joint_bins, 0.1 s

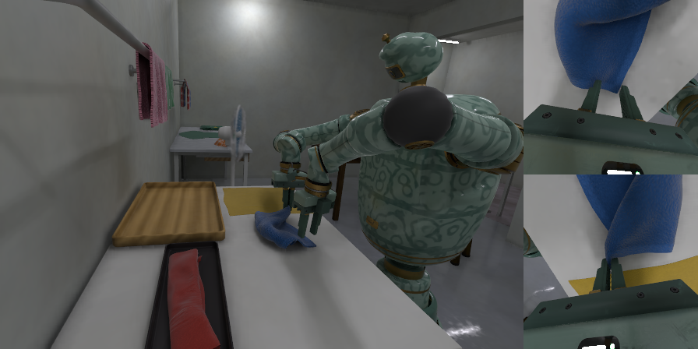R joints 77 38 -78 122 112 -114 30, 397 -121 43, 0 7 -100, 100 -3 0, 4. L joints 113 23 -118 119 106 -69 44, 395 56 43, 5 -10 -99, -94 -34 -1, 34. Torso joints 297. Base. Camera 693 702 386, -23 -94 -26, -97 22 6

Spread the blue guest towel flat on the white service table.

128 128 128 128 128 128 128 13 127 122 126 127 125 125 126 79 128 128 128 128
